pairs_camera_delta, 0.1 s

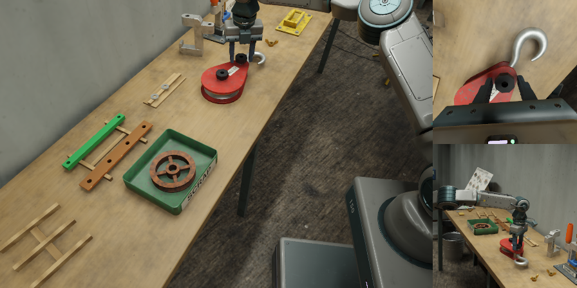R 81 -281 969, 0 63 77, 100 -6 5, 50. Camera 639, 1 -64 -77

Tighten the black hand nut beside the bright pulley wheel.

position x=+0 y=+0 z=-1 grip=-33
